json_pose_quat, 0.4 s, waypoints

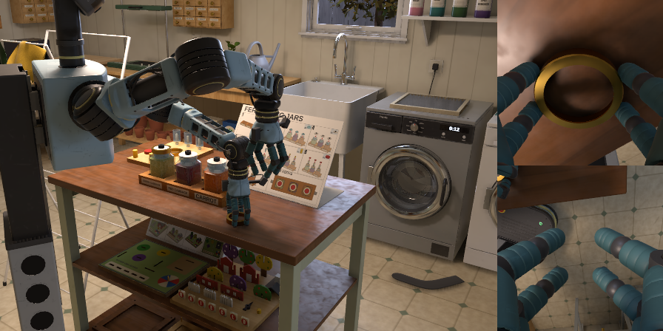R 475 -253 230, 0 0 -100, 39 -92 0, 22, tips 19 -19 131, 19 19 131, -19 19 131, -19 -19 131. L 479 -73 15, 0 0 -100, -24 -97 0, 60, tips 19 37 131, 19 -39 131, -19 -40 131, -19 38 131. Base. Camera -111 -1317 678, 42 84 -34, 89 -45 1
{"right": {"position": [0.475, -0.253, 0.230], "rotation": [0.001, -0.980, -0.197, 0.001], "gripper": 0.022, "thumb": [0.019, -0.019, 0.131], "index": [0.019, 0.019, 0.131], "middle": [-0.019, 0.019, 0.131], "ring": [-0.019, -0.019, 0.131]}, "left": {"position": [0.479, -0.073, 0.015], "rotation": [0.000, -0.993, 0.121, 0.000], "gripper": 0.060, "thumb": [0.019, 0.037, 0.131], "index": [0.019, -0.039, 0.131], "middle": [-0.019, -0.040, 0.131], "ring": [-0.019, 0.038, 0.131]}, "base": [0.000, 0.000, 0.000]}

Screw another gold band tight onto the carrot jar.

{"right": {"thumb": [0.019, -0.020, 0.131]}, "left": {"position": [0.481, -0.074, 0.019], "rotation": [-0.002, -0.992, 0.122, 0.005], "gripper": 0.044, "thumb": [0.019, 0.032, 0.131], "index": [0.019, -0.033, 0.131], "middle": [-0.019, -0.033, 0.131], "ring": [-0.019, 0.031, 0.130]}, "base": [0.000, 0.000, -0.001]}
